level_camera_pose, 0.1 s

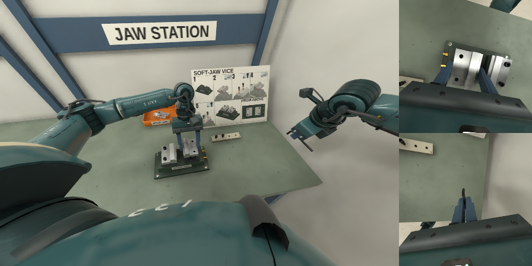R 346 346 325, 10 93 36, 86 -26 44, 5. L -40 419 335, 6 94 -33, -98 0 -19, 58. Base. Head 20 46. Camera 521, 0 72 69, 100 0 0
R587586331510593536586474544005 L490605334506594467402500481058 B500500500 E500500

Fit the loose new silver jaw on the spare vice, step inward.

R587586331510593536586474544000 L490605333506594467402500481048
